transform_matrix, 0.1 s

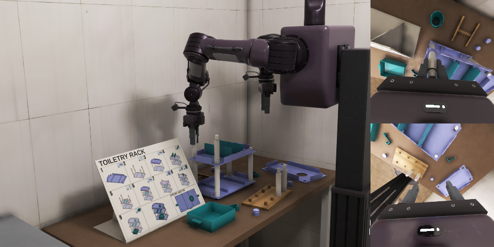R 345 -201 356, 0 0 -100, 61 -79 0, 72. L 553 51 237, 0 0 -100, 18 -98 0, 21. Base. Camera -526 1471 685, 61 -77 -20, -79 -62 -3
right matrix: 0.793 0.609 0.000 0.345 0.609 -0.793 0.002 -0.201 0.001 -0.002 -1.000 0.356; gripper: 0.072
left matrix: 0.984 0.178 0.004 0.553 0.178 -0.984 -0.004 0.051 0.003 0.004 -1.000 0.237; gripper: 0.021
base: 0.000 0.000 0.000

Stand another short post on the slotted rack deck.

right matrix: 0.793 0.609 0.000 0.345 0.609 -0.793 0.002 -0.201 0.002 -0.001 -1.000 0.356
left matrix: 0.984 0.178 0.004 0.554 0.178 -0.984 -0.003 0.051 0.003 0.004 -1.000 0.232; gripper: 0.000
